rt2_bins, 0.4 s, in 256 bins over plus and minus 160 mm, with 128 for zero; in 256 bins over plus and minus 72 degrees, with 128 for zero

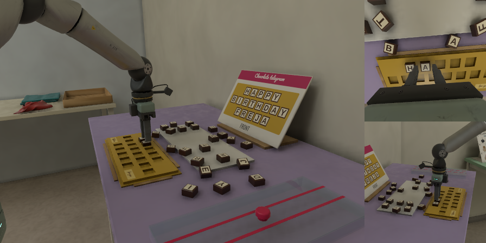R 512 395 42, 1 0 -100, 1 -100 0, 36. Camera 325 -421 322, 35 90 -27, 93 -38 -4

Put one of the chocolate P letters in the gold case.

0 191 119 142 129 115 133 172
